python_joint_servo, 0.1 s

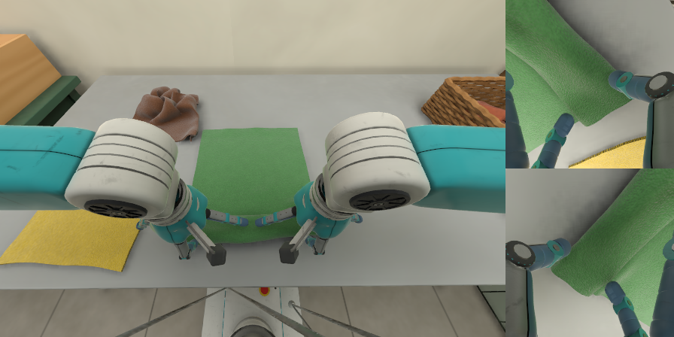R joints 32 28 -76 112 31 -89 83, 267 -104 51, 10 0 -100, 99 3 10, 48, tips 0 -31 123, 91 0 113, 0 30 124, -95 0 110. L joints 35 29 -80 113 32 -87 91, 261 110 50, 10 1 -100, -99 -4 -10, 48, tips 0 31 123, 94 0 111, 0 -31 123, -96 0 108. Torso joints 590. Base. Head 0 54. Camera 149 0 394, 58 0 -81, 0 -100 0
right.servo_j([0.559, 0.492, -1.325, 1.949, 0.545, -1.548, 1.449])
right.gripper.move(0.048)
right.move_thumb(0.000, -0.031, 0.123)
right.move_index(0.091, 0.000, 0.113)
right.move_middle(0.000, 0.030, 0.124)
right.move_ring(-0.095, 0.000, 0.110)
left.servo_j([0.612, 0.515, -1.400, 1.968, 0.565, -1.525, 1.590])
left.gripper.move(0.048)
left.move_thumb(0.000, 0.031, 0.123)
left.move_index(0.094, 0.000, 0.111)
left.move_middle(0.000, -0.031, 0.123)
left.move_ring(-0.096, 0.000, 0.108)
torso.move(0.590)
base.move(0.000, 0.000, 0.000)
head.move(-0.001, 0.950)

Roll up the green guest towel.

right.servo_j([0.562, 0.494, -1.328, 1.952, 0.539, -1.547, 1.445])
right.move_index(0.095, 0.000, 0.109)
right.move_middle(0.000, 0.031, 0.123)
right.move_ring(-0.096, 0.000, 0.109)
left.servo_j([0.612, 0.515, -1.399, 1.968, 0.567, -1.526, 1.589])
left.move_index(0.097, 0.000, 0.108)
